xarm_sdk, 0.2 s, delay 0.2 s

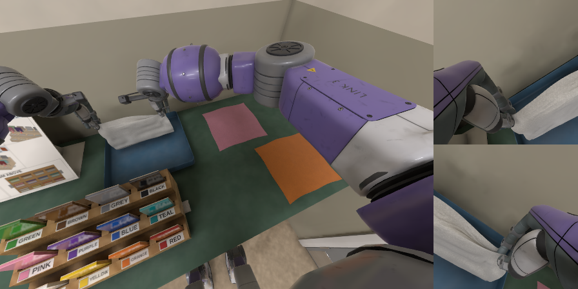R 604 80 149, 0 0 -100, 99 16 0, 0, tips 16 44 122, 21 57 124, 4 56 124, -13 53 122. L 572 286 181, 1 0 -100, -99 -16 -1, 0, tips 13 -38 125, 21 -49 125, 4 -48 125, -12 -47 121. Base. Head -15 55. Camera 140 -19 542, 56 -15 -82, -26 -97 0
right.set_servo_cartesian([603.8, 79.7, 149.2, 179.9, -0.2, 99.0])
right.set_gripper_position(0)
right.move_thumb(16.0, 43.6, 121.9)
right.move_index(21.2, 56.8, 124.4)
right.move_middle(3.7, 55.6, 123.9)
right.move_ring(-12.8, 53.0, 121.5)
left.set_servo_cartesian([572.4, 286.5, 181.3, -179.5, 0.0, -80.8])
left.set_gripper_position(0)
left.move_thumb(12.6, -38.2, 124.9)
left.move_index(20.7, -48.8, 125.1)
left.move_middle(3.9, -47.6, 125.2)
left.move_ring(-12.5, -46.9, 121.2)
base.move(0.0, 0.0, 0.0)
head.move(-15.0, 54.9)

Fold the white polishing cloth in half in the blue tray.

right.set_servo_cartesian([589.3, 78.1, 135.6, 179.9, 0.0, 98.9])
right.move_thumb(16.4, 48.5, 119.5)
right.move_index(20.8, 51.1, 122.3)
right.move_middle(4.0, 54.6, 123.1)
right.move_ring(-12.8, 53.8, 121.5)
left.set_servo_cartesian([557.5, 284.7, 167.1, -179.5, 0.0, -80.8])
left.move_thumb(16.0, -56.1, 118.4)
left.move_index(19.8, -39.3, 121.4)
left.move_middle(4.4, -43.5, 123.1)
left.move_ring(-12.5, -47.6, 121.1)
head.move(-14.9, 54.9)
